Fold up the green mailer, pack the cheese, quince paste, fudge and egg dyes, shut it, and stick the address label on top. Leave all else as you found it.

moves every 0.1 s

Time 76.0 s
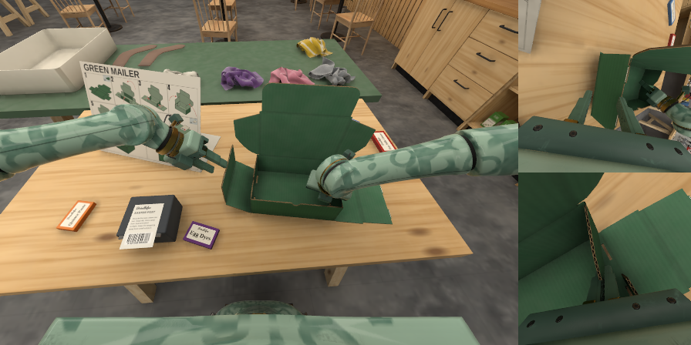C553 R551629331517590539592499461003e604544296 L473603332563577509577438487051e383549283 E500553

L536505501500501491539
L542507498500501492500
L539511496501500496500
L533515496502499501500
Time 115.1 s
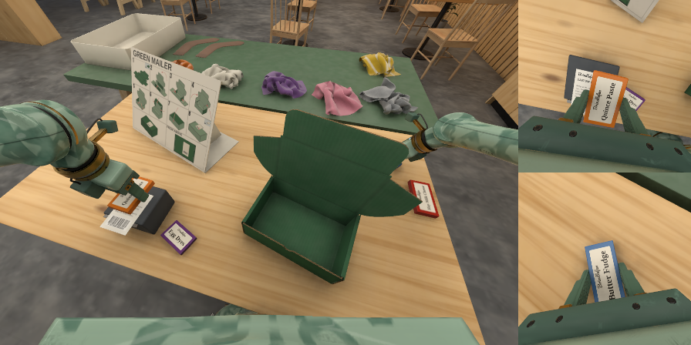C553 R614628367477589538585500552049e619548281 L425597307499599512596504472054e366535258 E500553

R500468494e512477490
R499464477497502499500
R497469459494504498500
R496476447493505497500
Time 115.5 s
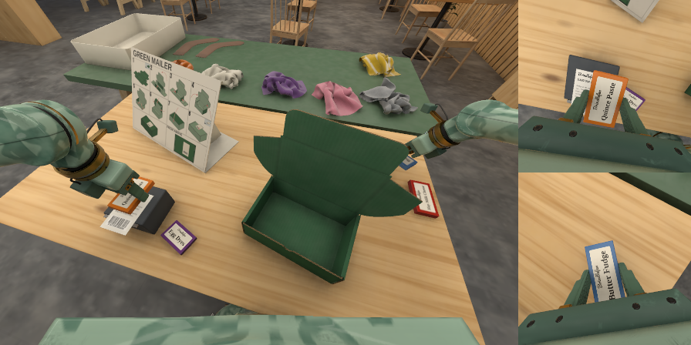C553 R613614355481592535588500548049e627537271 L425597307499599512596504472054e366535258 E500553

R495479442493506497500
R494480440492506496500
R495480440491505496500
R495480441492506496500
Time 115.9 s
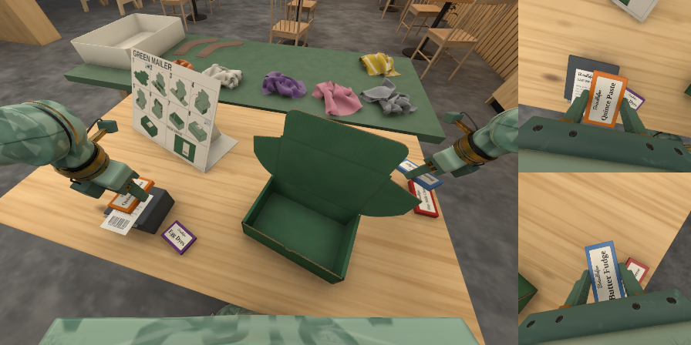C553 R611605329489596527592499540049e636534250 L425597307499599512596504472054e366535258 E500553

R495481442492506496500
R495481442491505496500
R496481442491505496500
R496482447493505496500
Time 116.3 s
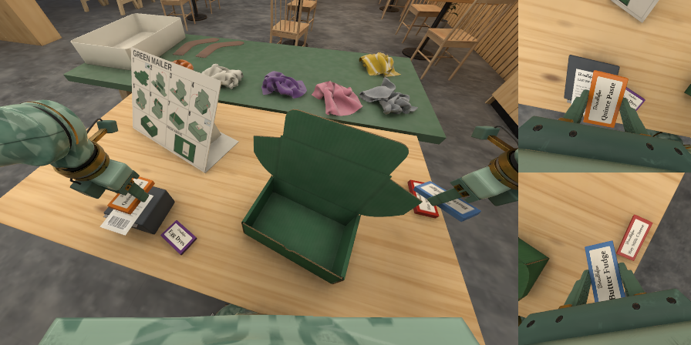C553 R609597304497599517595497532049e638540230 L425597307499599512596504472054e366535258 E500553

R497484454494505497500
R498491473495503498500
R500497491
R500500499
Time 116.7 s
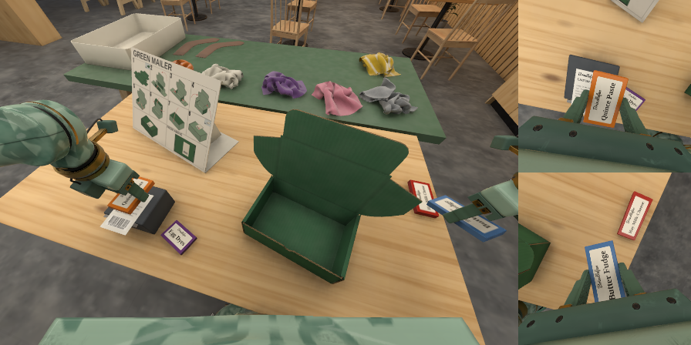C553 R608594294500599512596496529049e638542221 L425597307499599512596504472054e366535259 E500553

hold
hold
B495501490
B485502473
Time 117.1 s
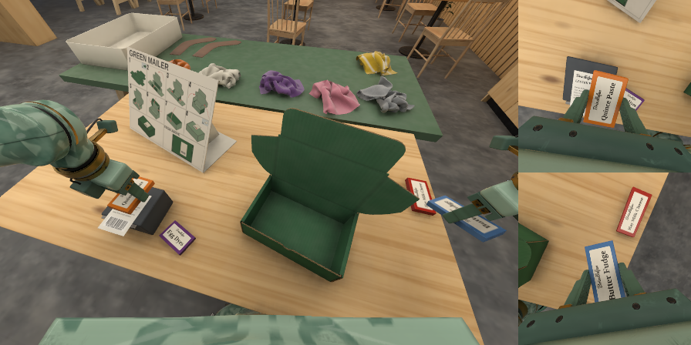C553 R608594294500599511596496529049e638542221 L425597307499599512596504472054e366535258 E500553

B477504457
B471506446
B468507441
B470507444
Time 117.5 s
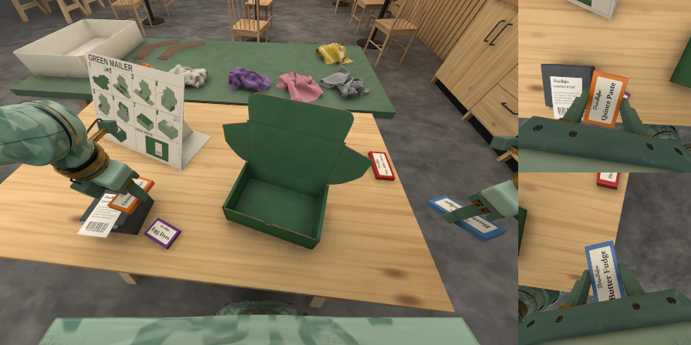C553 R608594294500599512596496529049e638542226 L425597307499599512596504472054e365535257 E500553

B474506452
B482503467
B491501484
hold
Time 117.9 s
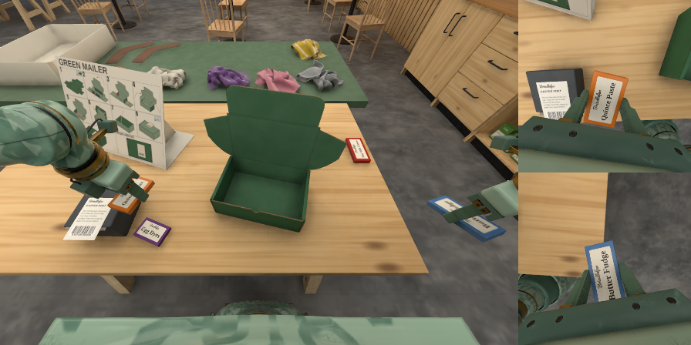C553 R608594295500599512596496529049e637542222 L425597307499599512596505472054e366535259 E500553

hold
hold
hold
hold
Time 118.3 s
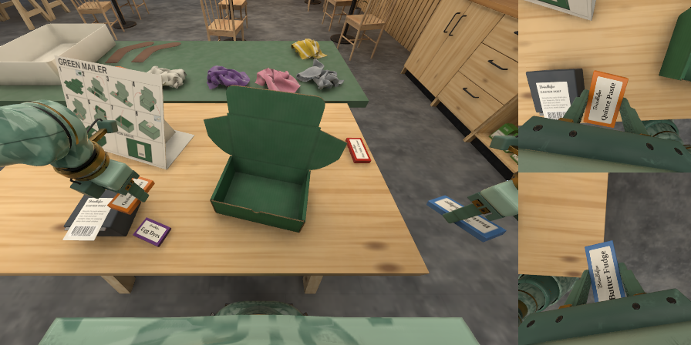C553 R608594294500599512596496529049e637542222 L425597307499599512596504472054e366535259 E500553

hold
hold
hold
R487477503501502500500 L524502506
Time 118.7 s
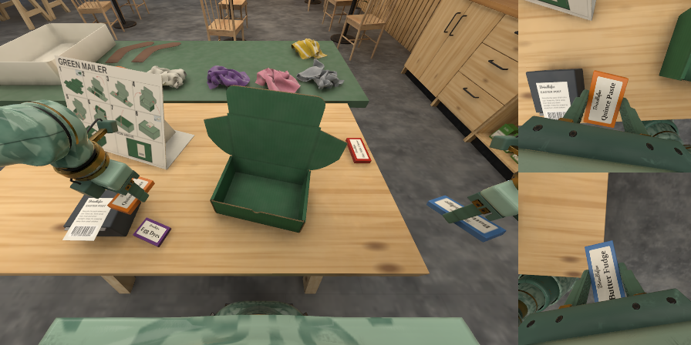C553 R608592295500599512596496528049e638542222 L426597307499599512596504472054e366535259 E500553

R474454508502503500500 L547504513500499499500
R470448510502503500500 L554505516
R469446510503504501500 L556505516501499498500
R469446509503504501500 L556504514501499497500
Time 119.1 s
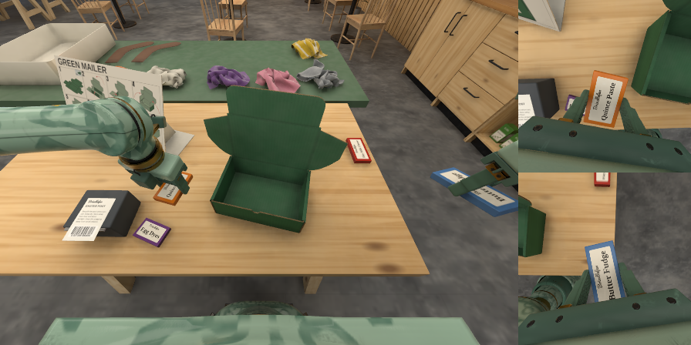C553 R594569299501599517597496522049e638535233 L450599314500599512596503473054e380534281 E500553

R468447509503504500500 L556504514501499497500
R464452511503505500500e490468541 L555505515501499498500
R459460512503505501500e485464543 L555504515501499498500
R453482513504506501500 L555504514501499498500
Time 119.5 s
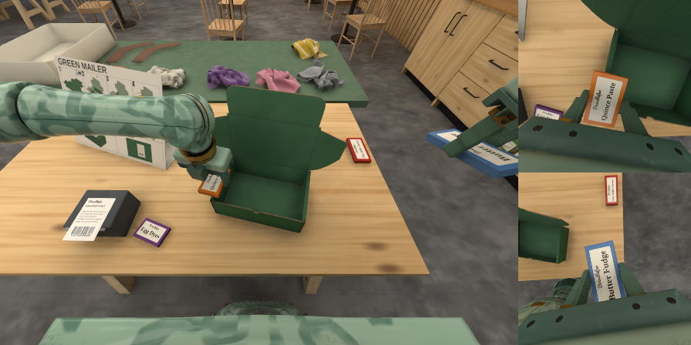C553 R577550304502598521599495515049e634522251 L474602321501599512597502475054e400535298 E500553

R447506515505507501500 L554504514501499498500
R447523515505507501500 L546504512
R448531514505506501500 L536502509501499498500
R449533513506506502500 L520500505
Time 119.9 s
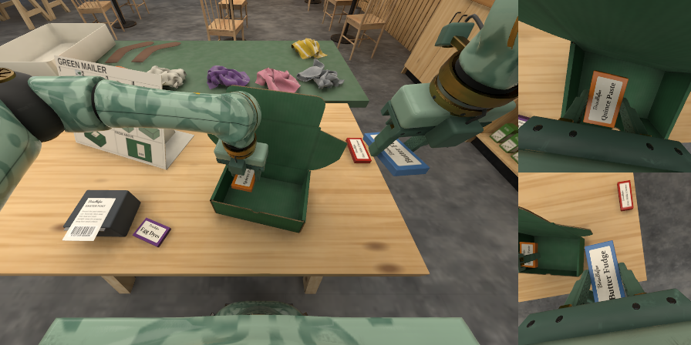C553 R554561310505596528600494503049e623515272 L492603325503599513597500476054e419536306 E500553

R453530512505505502500
R470518506503503502500 L500499500
R489506501
hold
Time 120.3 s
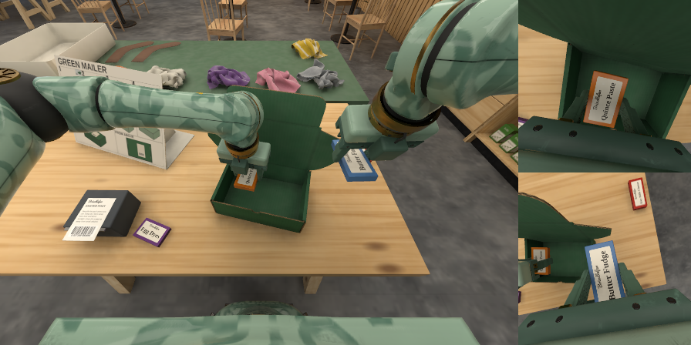C553 R544568313504595531600496499049e614515284 L493603325503599513597500476054e420537306 E500553

hold
hold
hold
hold
R500499499
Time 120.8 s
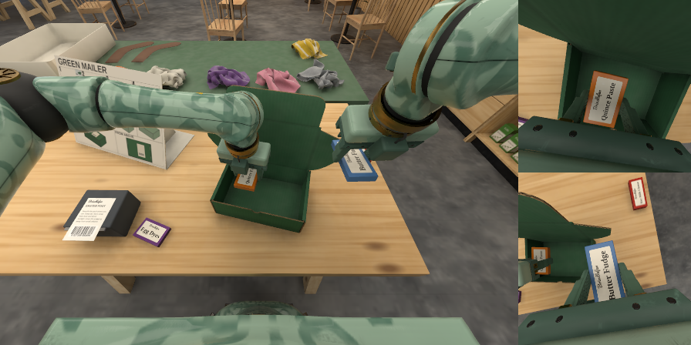C553 R544568313504595531600496499049e614515284 L493603326503599513597500476054e420537306 E500553

hold
hold
R478513506502503500500 L499518500
R460526511504505500500 L499536501
R469519508503503500500 L497542502
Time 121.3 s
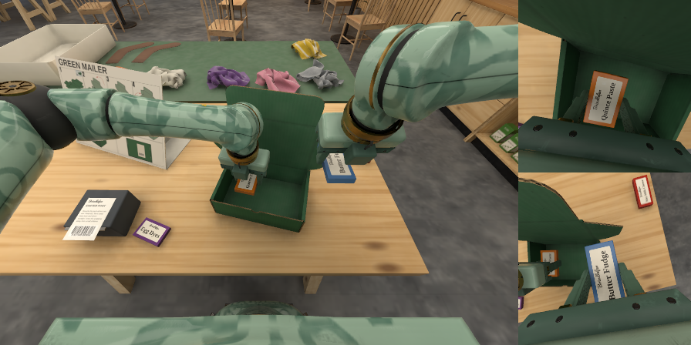C553 R535574316506594533600496495049e604515292 L492611326503599513597500476054e420542306 E500553

R489505502 L498538501
L502530499
L501524499
L499518501
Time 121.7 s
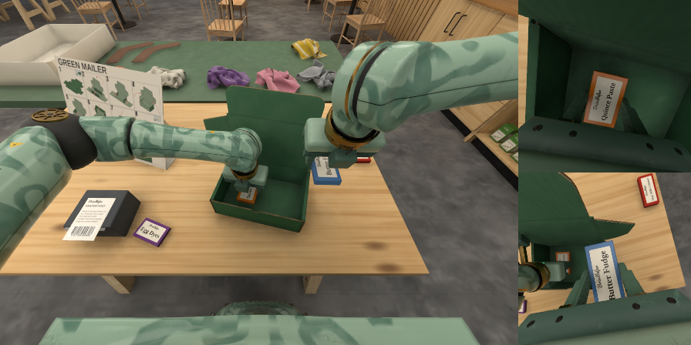C553 R533575316505594534600497494049e602516294 L492626327503599513597500476054e421552305 E500553

R499500500 L500512500500501500500
L500505499
L500501499
hold
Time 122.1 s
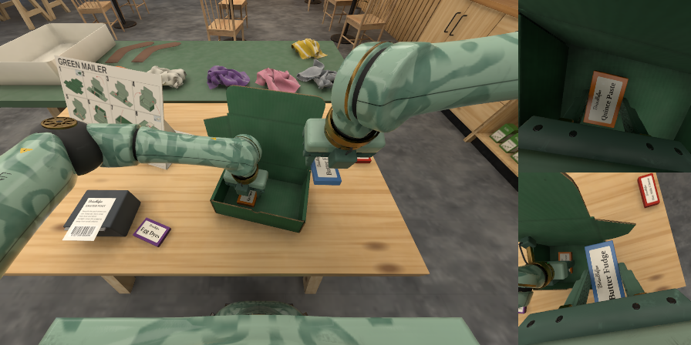C553 R533575316505594534600497494049e602516294 L492629327503599513597500476054e422554305 E500553

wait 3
R501499499 L501499499
hold
hold
L500499499
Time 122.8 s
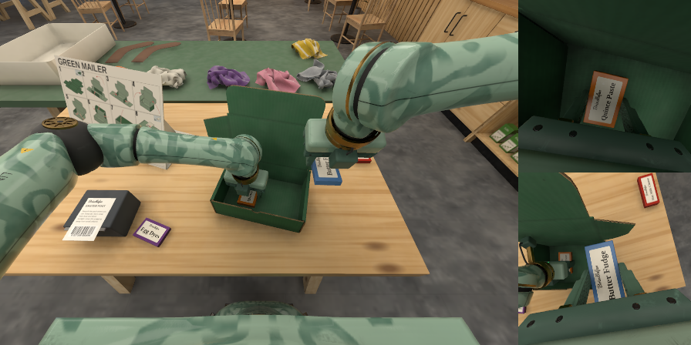C553 R533575316505594534600497494049e602516294 L492629326503599513597500476054e422554305 E500553

hold
hold
L500499500500500500512
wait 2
L500500499
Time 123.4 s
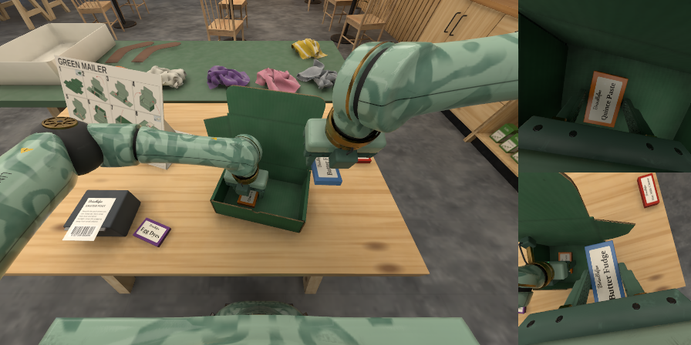C553 R533575316505594534600497494049e602516294 L492629326503599513597500476066e422554305 E500553

L500485498
L500460497
L497444496500501500500
L491443493500505500500
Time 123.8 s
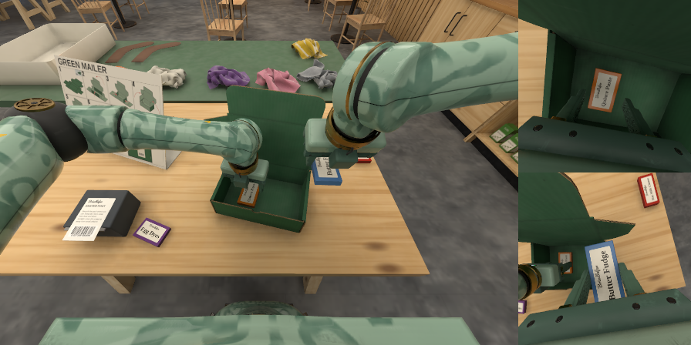C553 R533575316505594534600497494049e602516294 L492618326504599513597500475066e420544306 E500553

R492510502502502500500 L481458490500513500500
R477529507504506500500 L467483485500523501500
R467543510506509500500e458524528 L458499483500529501500
R464546511507509501500 L455505482499531500500
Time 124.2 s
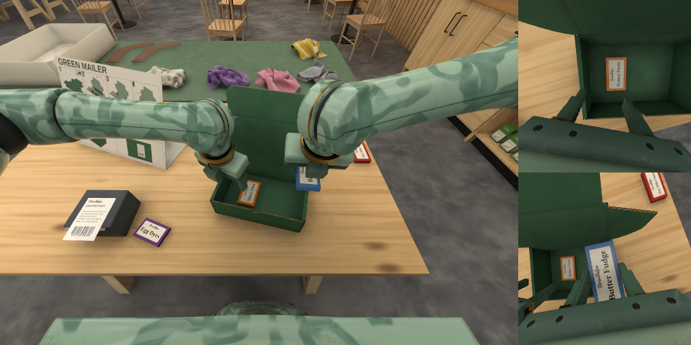C553 R526584318508593537599497488049e591521301 L481604320507599513587500452066e404539301 E500553

R468542509506508501500 L456506480499532501500
R474533506505506501500 L457505480500532501500
R482522504504504501500 L456505480500532501500
R492509502 L455505480500531501500
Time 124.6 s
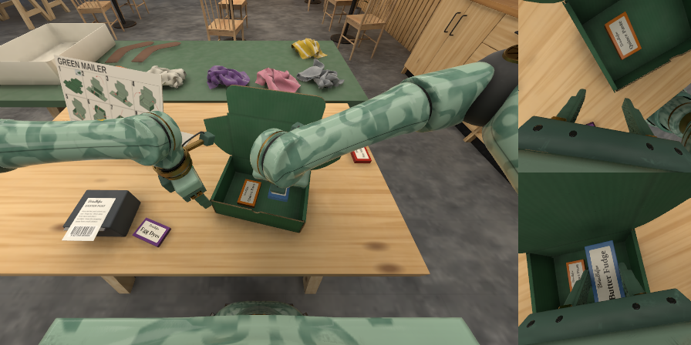C553 R514601322512589543597499477049e575531307 L462606312512599508554500416066e384543286 E500553

L455506480500531501500
L457505480500531501500
L456505480500531501500
L455506480499531501500
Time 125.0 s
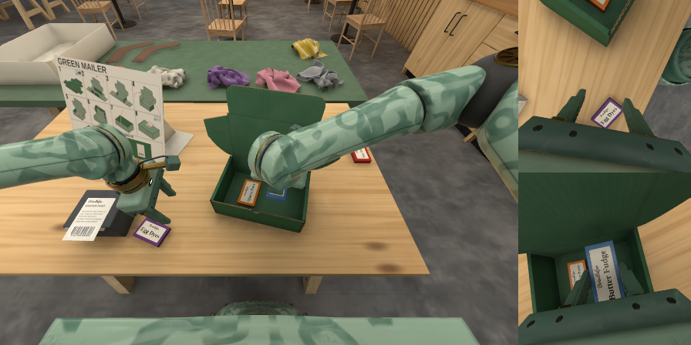C553 R513602323511589544597500476049e575531307 L440609302514599501503501400066e370544266 E500553

L458505482499529501500
L462504483500527501500
L472503488500519500500
L487501494500509500500
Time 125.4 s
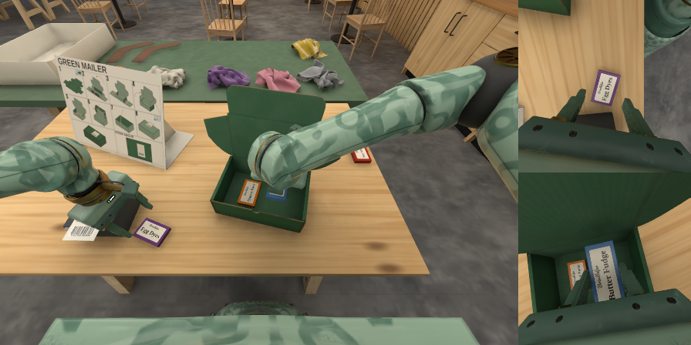C553 R513602323511589544597500476049e575531308 L425611296513599496468500405066e364541251 E500553

hold
hold
hold
R499517498 L501518499500500501516
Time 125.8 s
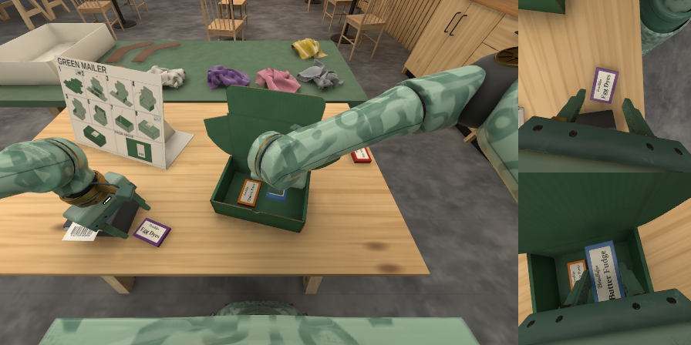C553 R513602323511589544597500476049e575531307 L424611295513599495463500407066e364541250 E500553

R499535497 L503535498
R500541498 L503536498500501500500
R500537500 L502528499
R500530499500500501500 L502521499
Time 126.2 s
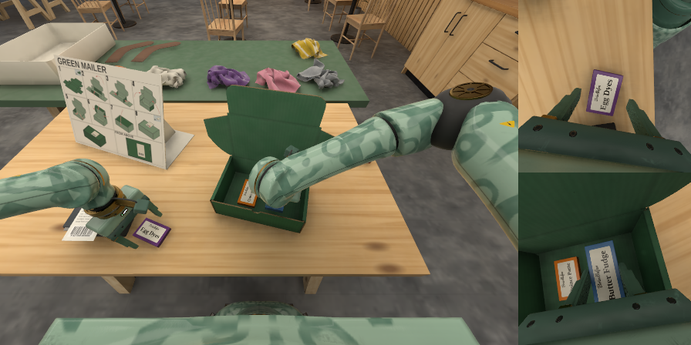C553 R512619322512589544597499476049e573543308 L425625295513599495463500407082e365546253 E500553

R501523499 L502514499
R501517500 L501507499
R500511500
R500505500
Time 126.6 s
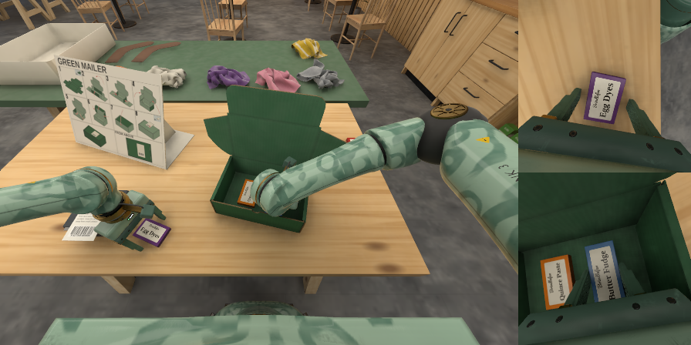C553 R512627322511589544597500476049e572549307 L425629295513599495463500407082e366548254 E500553

hold
hold
hold
R500499499500500500512 L500500500500500500460
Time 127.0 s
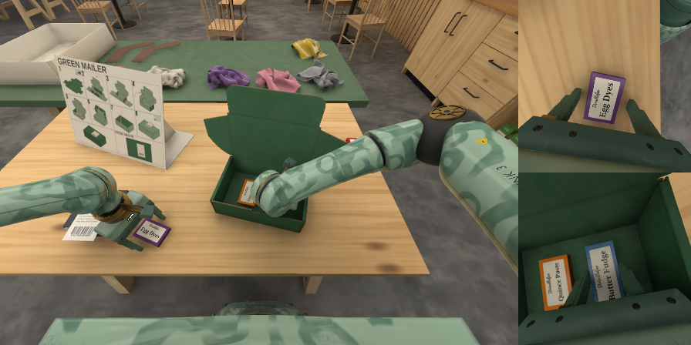C553 R512628322511589544597500476049e573550307 L425629295513599495463500407082e366548254 E500553

L500500500500500500460
L500500499500500500471
hold
R500487499 L501491500
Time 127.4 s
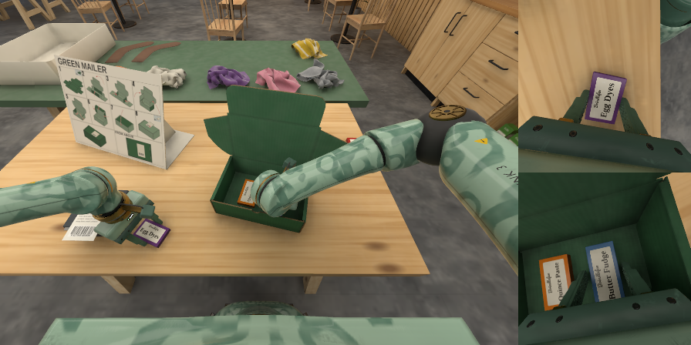C553 R512627322511589544597500476061e573550307 L425629295513599495463500407054e366548254 E500553

R499463498 L502475501500499500500
R501446497 L510466504500493500500
R504442497 L523468509499484500500
R516449499500500500500 L534473515499477499500e511496529
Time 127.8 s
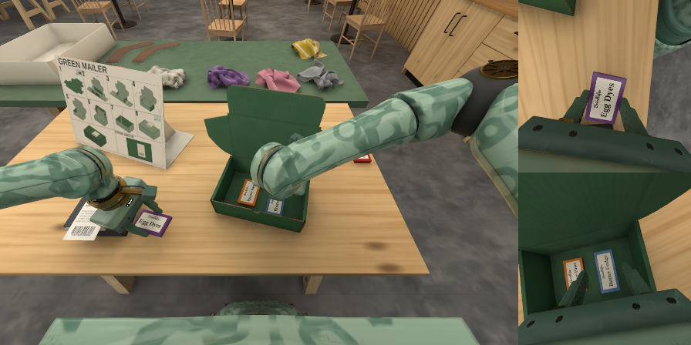C553 R513607321511589544597500476061e575535308 L430617297513599497474500403054e366545257 E500553

R533460501500498500500 L539478517500473499500
R546467502500497500500e553482480 L541481517500472500500
R551471502500497499500e558488474 L541482517500471500500
R550473502499497499500e556491468 L540483518500471499500
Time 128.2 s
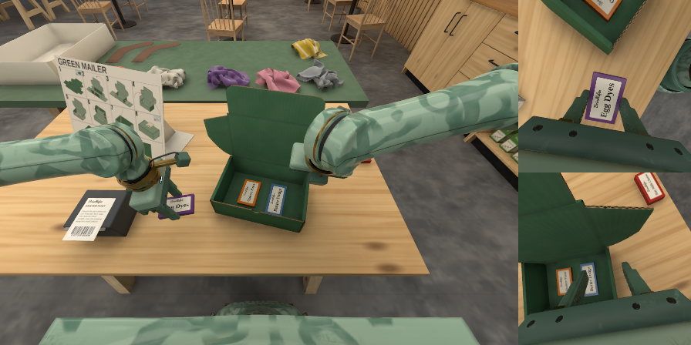C553 R531592322509589545598501480061e596526299 L447608305513599502517500401054e374544274 E500553

R550471502499497500500 L540485518500471499500
R551471502500497500500 L540489517500471500500
R551473503500497499500 L540493517501471500500
R550479508500497499500 L540495517501471499500
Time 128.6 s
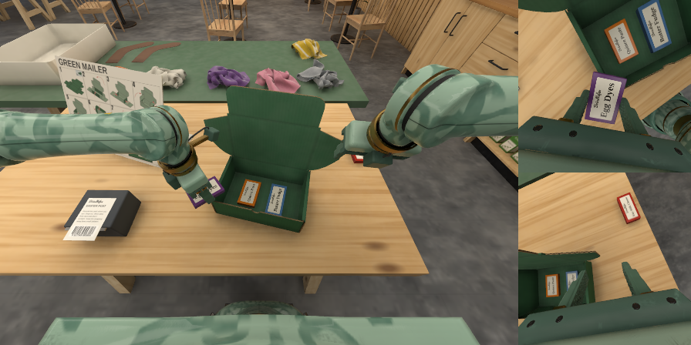C553 R556578324506589545599500486061e619524281 L467604314510599509562500422054e389542290 E500553

R549490516500497500500 L539498517500471499500
R543505526500497500500 L538499517500472499500
R534521535500497499500 L539499517500471499500
R527530539500497499500 L537500517500473499500
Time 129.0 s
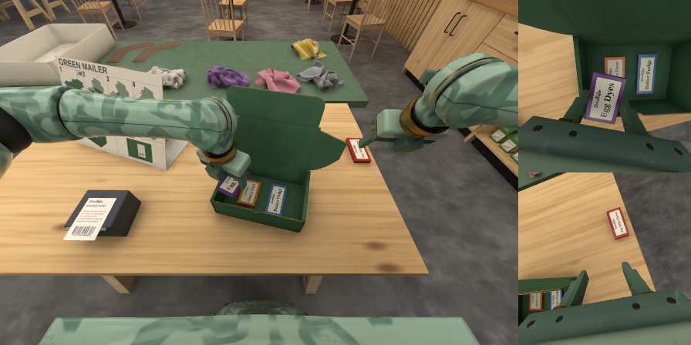C553 R572581335504589545600500490061e629530268 L482604321506599512588500452054e408538302 E500553

R524533539500497500500 L532500515501476499500
R523533539501497500500 L522499509501483500500
R524533539501497500500 L510499503500492500500
R523532539501497500500
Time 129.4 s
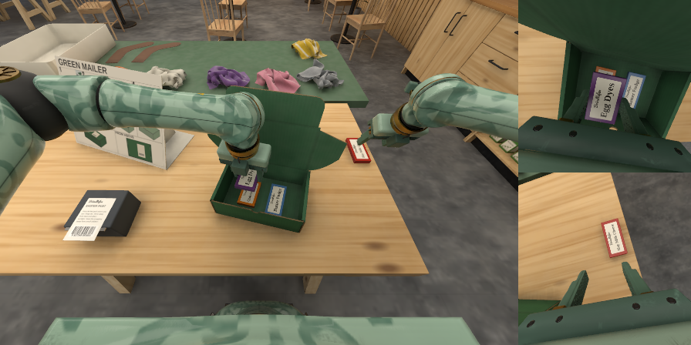C553 R584598355502589545600500496061e626537272 L493604325503599513597501476054e420536307 E500553

R522533539501497500500
R521530535501498500500
R518524529501498500500
R511515519e491505511
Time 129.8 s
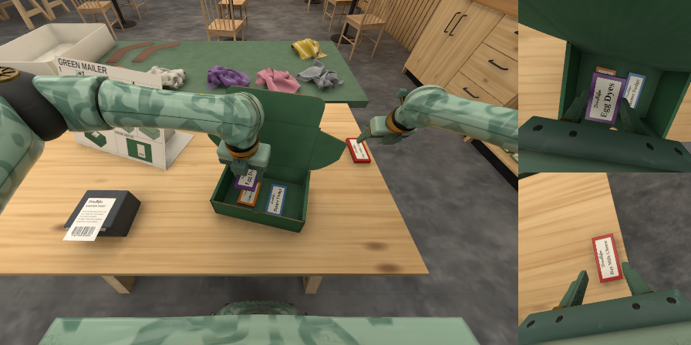C553 R593610369500589545600500499061e621543279 L492604325503599513597500475054e420536306 E500553

R504507508
hold
hold
L500499500
